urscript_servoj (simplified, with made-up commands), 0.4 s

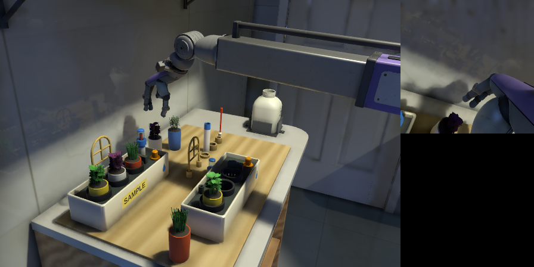R joints -8 92 306 -3 -55 13, 941 135 173, 0 9 -100, 100 -5 -1, 55, tips 15 12 122, 24 83 123, 6 82 123, -8 31 78, -18 32 70. Torso joints 645. Camera 230 766 519, 59 -70 -41, -75 -66 3
servoj([-0.1368, 1.6073, 0.306, -0.0525, -0.9645, 0.2354])
rq_move(104)
set_thumb([0.015, 0.012, 0.122])
set_index([0.024, 0.083, 0.123])
set_middle([0.006, 0.082, 0.123])
set_ring([-0.008, 0.031, 0.078])
set_little([-0.018, 0.032, 0.070])
set_torso([0.645])

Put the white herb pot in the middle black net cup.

servoj([-0.1331, 1.5809, 0.312, -0.0607, -0.9308, 0.2445])
set_index([0.024, 0.082, 0.123])
set_ring([-0.009, 0.031, 0.077])
set_little([-0.017, 0.032, 0.070])
